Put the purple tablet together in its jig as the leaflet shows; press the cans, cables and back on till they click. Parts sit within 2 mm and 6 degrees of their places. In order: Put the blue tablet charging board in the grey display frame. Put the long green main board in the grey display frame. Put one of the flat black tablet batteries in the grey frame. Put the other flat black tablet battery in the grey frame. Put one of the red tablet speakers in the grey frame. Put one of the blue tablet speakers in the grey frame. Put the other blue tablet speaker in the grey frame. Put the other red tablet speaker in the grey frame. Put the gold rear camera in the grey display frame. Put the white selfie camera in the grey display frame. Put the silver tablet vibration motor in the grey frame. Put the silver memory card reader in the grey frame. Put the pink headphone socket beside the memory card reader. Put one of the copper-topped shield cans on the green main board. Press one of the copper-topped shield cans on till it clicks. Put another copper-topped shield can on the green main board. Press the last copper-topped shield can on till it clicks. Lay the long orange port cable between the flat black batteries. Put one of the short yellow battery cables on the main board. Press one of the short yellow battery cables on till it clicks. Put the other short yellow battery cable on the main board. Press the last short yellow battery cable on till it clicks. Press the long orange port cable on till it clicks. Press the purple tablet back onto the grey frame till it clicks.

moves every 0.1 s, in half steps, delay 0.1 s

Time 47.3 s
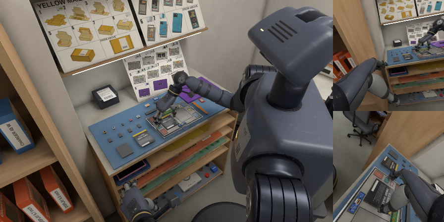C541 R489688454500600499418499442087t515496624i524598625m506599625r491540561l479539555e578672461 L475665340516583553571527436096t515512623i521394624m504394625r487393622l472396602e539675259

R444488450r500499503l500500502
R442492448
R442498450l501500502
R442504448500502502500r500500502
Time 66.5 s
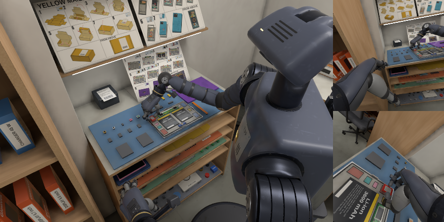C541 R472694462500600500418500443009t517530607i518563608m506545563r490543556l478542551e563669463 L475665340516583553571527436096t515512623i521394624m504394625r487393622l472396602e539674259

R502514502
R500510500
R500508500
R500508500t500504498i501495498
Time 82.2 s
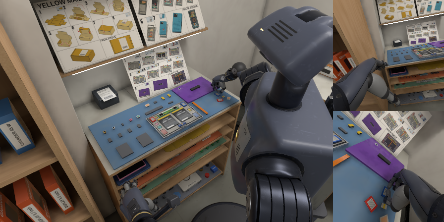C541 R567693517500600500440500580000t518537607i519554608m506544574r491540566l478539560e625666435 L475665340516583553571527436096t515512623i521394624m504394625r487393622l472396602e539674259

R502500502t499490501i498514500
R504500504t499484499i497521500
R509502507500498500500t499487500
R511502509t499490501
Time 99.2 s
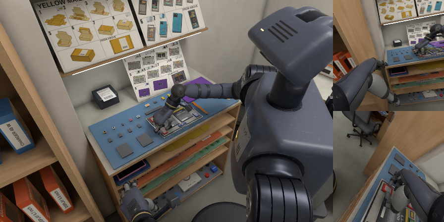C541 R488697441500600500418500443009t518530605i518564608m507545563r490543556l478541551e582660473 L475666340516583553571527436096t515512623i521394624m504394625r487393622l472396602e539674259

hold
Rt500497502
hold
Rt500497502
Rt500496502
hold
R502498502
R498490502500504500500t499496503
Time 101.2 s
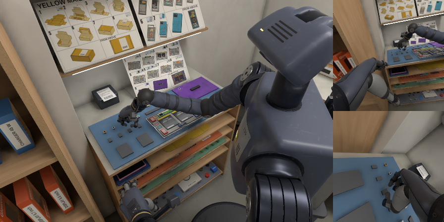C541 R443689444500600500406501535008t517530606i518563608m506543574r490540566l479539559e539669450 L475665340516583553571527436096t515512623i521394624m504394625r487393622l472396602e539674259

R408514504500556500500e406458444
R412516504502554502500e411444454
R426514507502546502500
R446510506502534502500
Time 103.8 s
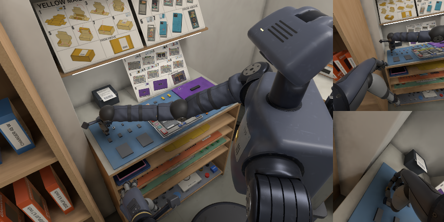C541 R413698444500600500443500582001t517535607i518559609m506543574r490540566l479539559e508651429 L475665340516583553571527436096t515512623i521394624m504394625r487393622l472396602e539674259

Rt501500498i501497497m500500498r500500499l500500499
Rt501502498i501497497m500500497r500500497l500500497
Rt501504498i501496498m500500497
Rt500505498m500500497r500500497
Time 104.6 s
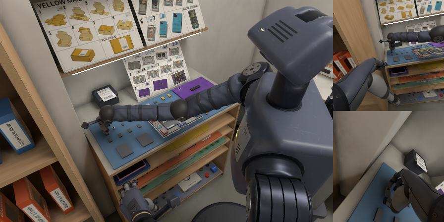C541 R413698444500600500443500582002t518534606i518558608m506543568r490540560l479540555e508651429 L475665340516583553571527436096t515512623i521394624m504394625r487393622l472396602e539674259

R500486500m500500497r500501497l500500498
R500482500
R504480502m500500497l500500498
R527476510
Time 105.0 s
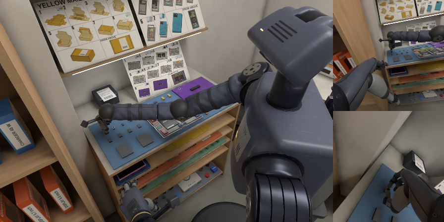C541 R413695444500600500443500582002t518534606i518558608m506543565r490541558l479541552e508651430 L475666340516583553571527436096t515512623i521394624m504394625r487393622l472396602e539674259

R553476518m500501498r499501499l500501499
R576480527500502500500
R588482532
R595486534500502498500m500501499r500501499l500501499e572544551
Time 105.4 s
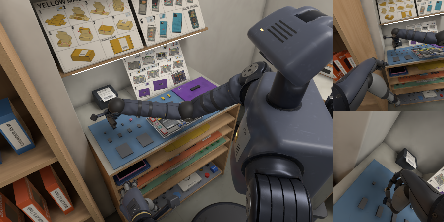C541 R425691449499600500444499583002t518534606i518558608m506544563r490542557l478541552e517659436 L475665340516583553571527436096t515512623i521394624m504394625r487393622l472396602e539674259

R595490534
R593496534
R595500534
R595506534500502498500
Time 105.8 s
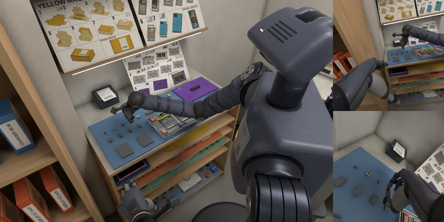C541 R448689457500600501444499583002t518534606i518558608m506545562r490543556l478542551e538670448 L475665340516583553571527436096t515512623i521394624m504394625r487393622l472396602e538675259

R595510534
R595514534500502498500
R590518532e590508530
R574516525500502500500e578502525
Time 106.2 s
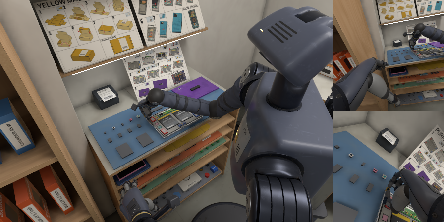C541 R469692464500600501446499584002t518534606i518558608m506545562r490543556l478542551e557673455 L475665340516583553571527436096t515512623i521394624m504394625r487393622l472396602e539674259

R555512518
R533508512
R517504507
R506502504
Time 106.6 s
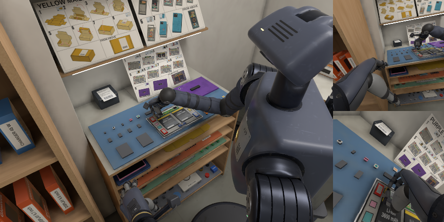C541 R477693467500600501446499584002t518534606i518558608m506545562r490543556l478542551e566673457 L475666340516583553571527436096t515512623i521394624m504394625r487393622l472396602e539674259

hold
hold
hold
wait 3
R500508500
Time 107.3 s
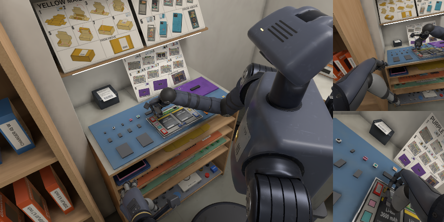C541 R478694468500600501446500584002t518534606i518558608m506545562r490543556l478542551e566673457 L475665340516583553571527436096t515512623i521394624m504394625r487393622l472396602e539674259

R500514500498498500500
R500514498
R498510500
R500508500
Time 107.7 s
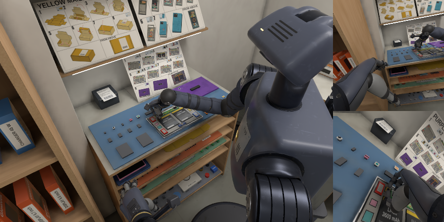C541 R477696467500600500445500584002t518534606i518558608m506545562r490543556l478542551e567674457 L475665340516583553571527436096t515512623i521394624m504394625r487393622l472396602e539674259

R500506500t500504498i501496498
Rt500501499i500499499
Rt500499500i500501500
Rt501498501i500502500
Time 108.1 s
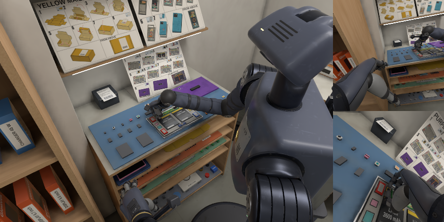C541 R477697467500600500445500584003t517534606i518558608m506545562r490543556l478542551e568674457 L475665340516583553571527436096t515512623i521394624m504394625r487393622l472396602e539674259

hold
Rt500498500
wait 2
Rt500499501
hold
R500492500
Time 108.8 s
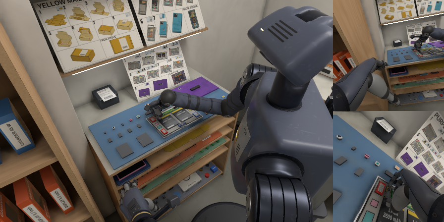C541 R477697467500600500445500584005t518532605i518560608m506545562r490543556l478542551e568674457 L475665340516583553571527436096t515512623i521394624m504394625r487393622l472396602e539674259

R496486498t501497501i500501500
R474480494t500499501i499502500m500499503r500499502l500499501
R447478486m500499506r500497503l501497503
R426478479500498500500t500501500r500498506l501498506
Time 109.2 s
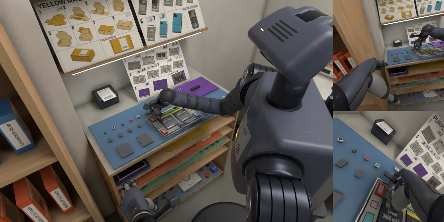C541 R475694467500600500445500584007t518531606i518561608m506545563r490542556l478542551e564674456 L475665340516583553571527436096t515512623i521394624m504394625r487393622l472396602e539674259

R414482476i500501500m500500506r500499504l500499504
R410486476m500500506l500500502
R412490474500498500500m500500502r500500502l500500502
R412496474m500500502
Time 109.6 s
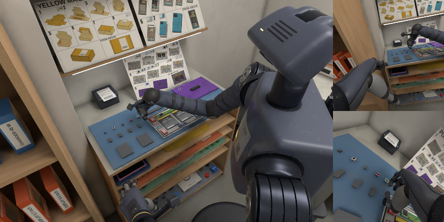C541 R457691462500600499445501583007t518532607i518562608m506544571r490540561l478540556e546671452 L475665340516583553571527436096t515512623i521394624m504394625r487393622l472396602e539674259

R412502476m500500502r500500502
R412508476502498502500r500500502l500500502
R414512476m500500502r500500502
R428512479r500500502
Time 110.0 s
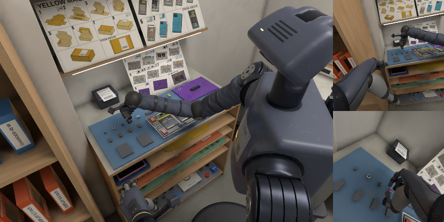C541 R435691455501600500443500582006t518532606i518563608m506544573r490540564l478540558e525664442 L475665340516583553571527436096t515512623i521394624m504394625r487393622l472396602e539674259

R447510484l501500501
R467506490r500500501
R482504497
Rl500499500
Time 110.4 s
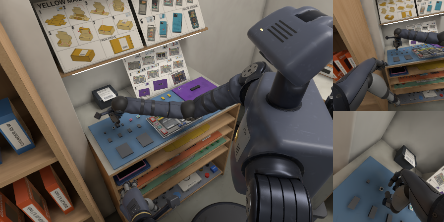C541 R425693452501600500443500582006t518532606i518563608m506543574r490540566l479540560e518659438 L475666340516583553571527436096t515512623i521394624m504394625r487393622l472396602e539674259

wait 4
R500500500
hold
hold
R496512496500498500500e498496504
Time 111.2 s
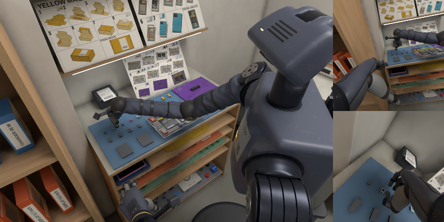C541 R424693452500600500443500582006t518532606i518563608m506543574r490540566l478539560e518660438 L475666340516583553571527436096t515512623i521394624m504394625r487393622l472396602e539674259

R491522493e496498500
R494524496
R498518498
R500510500
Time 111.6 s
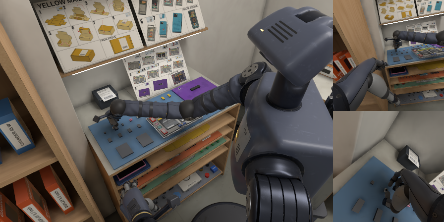C541 R423697451500600500443500582006t518532606i518563608m506543574r490540566l478539560e518659437 L475666340516583553571527436096t515512623i521394624m504394625r487393622l472396602e539675259

R500506500
hold
hold
Rt499504500i500496500
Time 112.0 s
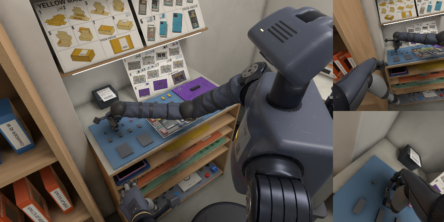C541 R423699451500600500443500582006t518532606i518563608m506543574r490540566l478539560e518660437 L475665340516583553571527436096t515512623i521394624m504394625r487393622l472396602e539675259

Rt500505500i501495500
Ri501495500
Rt500502500i501495500
Rt500499500i500497500
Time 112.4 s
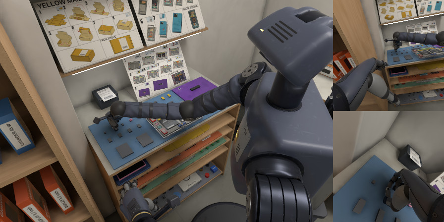C541 R423699451500600500443500582000t518536607i519558608m506544574r490540566l478539560e518660437 L475665340516583553571527436096t515512623i521394624m504394625r487393622l472396602e539675259

Rt500499499i500498499
Rt500501497i500497497m500500497r500500497l501501498
hold
Rt501505498i501496498m500500497r500500497l501500497
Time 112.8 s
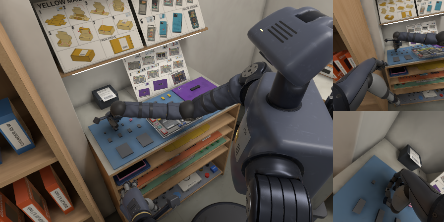C541 R423699451500600500443500582001t518535606i519557607m506544572r490540564l479539558e518660437 L475666340516583553571527436096t515512623i521394624m504394625r487393622l472396602e539675259

Ri501495498m500500497r500500497l500500498
Rt501505498i501494498m500500497r500500497l500500498
Rm500500497r500500497l501500498
Rm500500497r500500497l501501498
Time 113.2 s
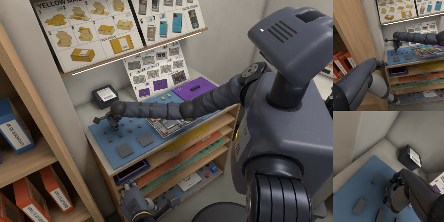C541 R423699451500600500443500582000t518535606i519556608m506544569r490540561l479539556e518660437 L475665340516583553571527436096t515512623i521394624m504394625r487393622l472396602e539675259

hold
R502494500t500506497m500500497r500501497l500500498
R502486500m500500497l500500498
R500480500
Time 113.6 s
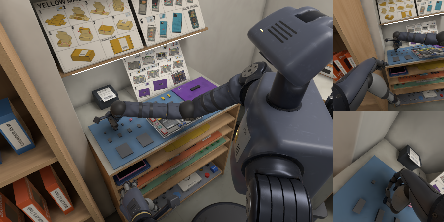C541 R423698451500600500443500582000t518535606i519556608m506544565r490540558l479540553e518660437 L475666340516583553571527436096t515512623i521394624m504394625r487393622l472396602e539675259

R504478502
R525478512m500501499r499501499l500501499
R552478522
R574478533
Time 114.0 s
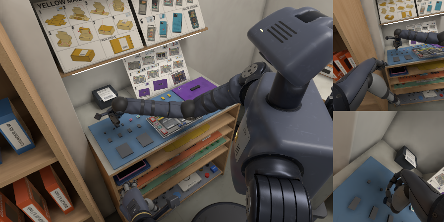C541 R429692454500600501443499582001t517535606i519556608m506545563r490541557l478541552e522662441 L475666340516583553571527436096t515512623i521394624m504394625r487393622l472396602e539675259

R589480540498502500500t501506498r500502499l500501499
R595484544
R597486541
R597488541500502498500
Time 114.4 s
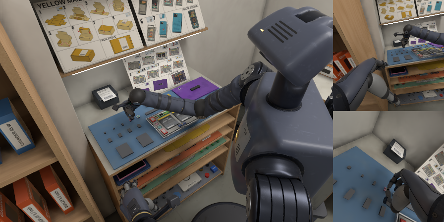C541 R446689462499600500443500582001t517535607i519556608m506545563r490543556l478542551e534667448 L475665340516583553571527436096t515512623i521394624m504394625r487393622l472396602e539675259

R597492541e583510542
R595496544e587504542
R595500544500502498500e591502536
R597504541
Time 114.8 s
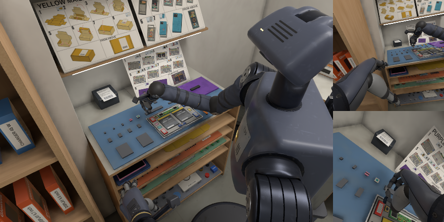C541 R470687472500600500445500583001t518535607i519556608m506545563r490543556l478542551e558670459 L475665340516583553571527436096t515512623i521394624m504394625r487393622l472396602e539674259

R597508541
R595512542
R595514544500502500500
R595518544
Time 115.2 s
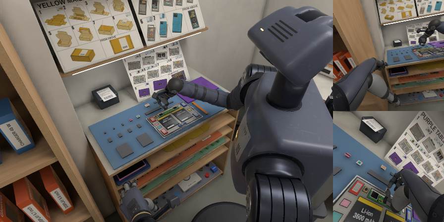C541 R488689481500600500445500583001t518535607i519556608m506545563r490543556l478542551e575670463 L475665340516583553571527436096t515512623i521394624m504394625r487393622l472396602e539674259

R591518540500502498500
R574516531
R554512524
R533508516
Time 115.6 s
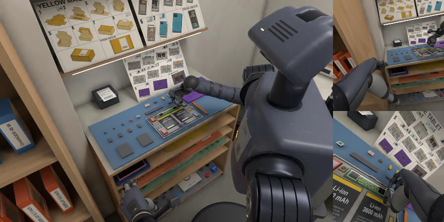C541 R507693489500600500446500584001t518535607i519556608m506545563r490543556l478542551e599665462 L475665340516583553571527436096t515512623i521394624m504394625r487393622l472396602e539674259

R517504507
R506502504
hold
R500500500500502500500
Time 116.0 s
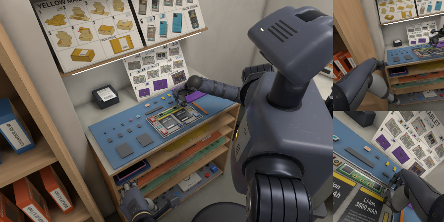C541 R510694491500600500446500584001t518535607i519556608m506545563r490543556l478542551e601665462 L475665340516583553571527436096t515512623i521394624m504394625r487393622l472396602e539674259

hold
hold
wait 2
R500508498500496500500
R500514498
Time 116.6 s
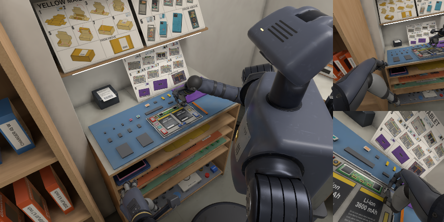C541 R510694490500600500447500585001t518535607i519556608m506545563r490543556l478542551e601665462 L475665340516583553571527436096t515512623i521394624m504394625r487393622l472396602e539674259

R502514500500498500500
R500510500
R500508500
R500506500t501504498i501496498
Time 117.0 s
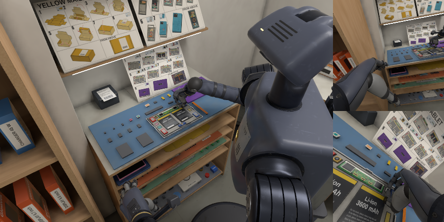C541 R510697490500600500445500583001t518535607i519556608m506545563r490543556l478542551e602666461 L475665340516583553571527436096t515512623i521394624m504394625r487393622l472396602e539674259

R500504500t500501499i500499499
Rt500499500i500501500
Rt500498500i500502500
Rt500497501i500503501
Ri499503501
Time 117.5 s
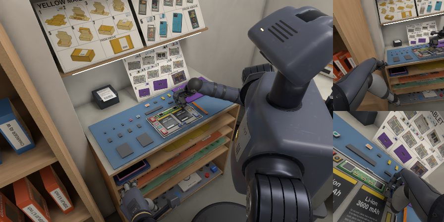C541 R510697490500600500445500583002t518534606i519557608m506545563r490543556l478542551e602666461 L475665340516583553571527436096t515512623i521394624m504394625r487393622l472396602e539674259

hold
Rt500498501
Ri500501500
Rt500497501
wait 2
R500494500
R504486500500502500500t500492502i499507500m500500502r500499501l500499501
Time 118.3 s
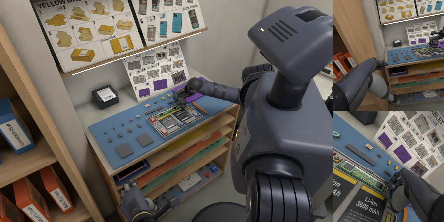C541 R510697490500600500445500583005t517532606i518560608m506545563r490543556l478542551e602666461 L475665340516583553571527436096t515512623i521394624m504394625r487393622l472396602e539674259

R524480506500516500500t500493501i499508500m500499505r500499502e512496499
R549478515500532500500t500497499i499506499m500500506r500498506l501498505
R569478519500544500500t500501499m500500506r500499504l501499504
R580482523500552500500t500502499m500500506r500497505l501499506
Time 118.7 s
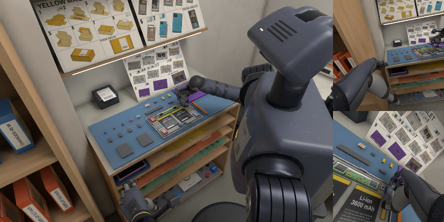C541 R515693492500600500455500589015t517525608i517567608m506544568r490542558l478541552e604665460 L475666340516583553571527436096t515512623i521394624m504394625r487393622l472396602e539674259

R584486524502554498500r500498503
R584488524502554498500m500499503r500499503l500499504
R584492522500556498500r500500502l500500502e516508475
R584496522500556500500l500500501
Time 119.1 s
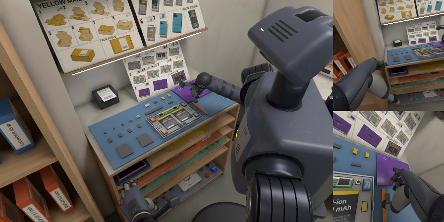C541 R533690497500600500493500600014t517527607i517567607m506544573r490539563l479539558e609668453 L475665340516583553571527436096t515512623i521394624m504394625r487393622l472396602e539674259

R584500524500556498500r500501501
R586502524500556498500r500501501
R584506524500554498500r500501501
R584512524500554498500e505508482
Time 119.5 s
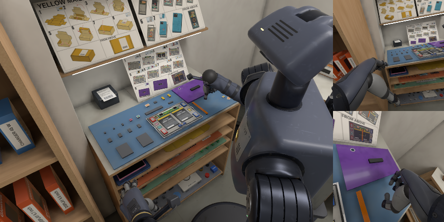C541 R554690503499600500540500592013t517527607i517567607m507543574r490540565l478539559e611671445 L475665340516583553571527436096t515512623i521394624m504394625r487393622l472396602e539674259

R584514524500556498500r500500501e503506486
R582514526502554500500e476526472
R568512521502544500500e437548456
R551512513500534498500e435542464
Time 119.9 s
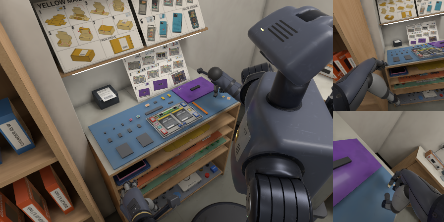C541 R570692508499600500570500572013t517527607i517567607m507543574r490540566l478539559e610674441 L475665340516583553571527436096t515512623i521394624m504394625r487393622l472396602e539674259

R530510506500522498500e461520485
R516506505500512498500e484508495
R508502503e492504499
hold
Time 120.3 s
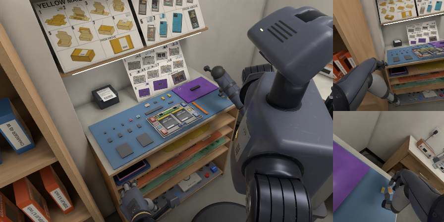C541 R578694510500600500582500558013t517527607i517567607m507543574r490540566l478539559e601679436 L475666340516583553571527436096t515512623i521394624m504394625r487393622l472396602e539674259

hold
hold
hold
hold
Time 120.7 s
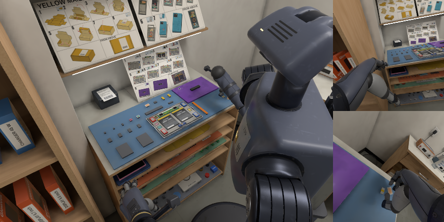C541 R578694510500600500582500558013t517527607i517567607m507543574r490540566l478539559e600680436 L475665340516583553571527436096t515512623i521394624m504394625r487393622l472396602e539674259

hold
R494514504500490500500
R493528509500482500500
R494528506500486500500
R498520502
